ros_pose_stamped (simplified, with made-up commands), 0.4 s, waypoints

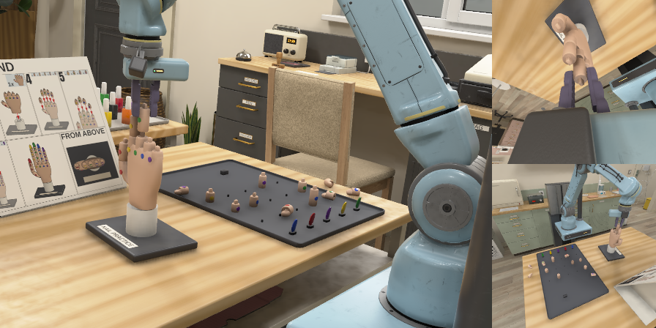R 568 152 235, 0 -1 -100, -53 -85 1, 18. Base. Camera -269 901 466, 60 -75 -27, -76 -64 10
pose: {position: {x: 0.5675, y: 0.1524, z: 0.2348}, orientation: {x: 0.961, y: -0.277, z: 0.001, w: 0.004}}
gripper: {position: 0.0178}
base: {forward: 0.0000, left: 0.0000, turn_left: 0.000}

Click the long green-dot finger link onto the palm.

pose: {position: {x: 0.5703, y: 0.1521, z: 0.2308}, orientation: {x: 0.959, y: -0.284, z: 0.002, w: 0.003}}
gripper: {position: 0.0001}
base: {forward: 0.0000, left: 0.0002, turn_left: 0.000}
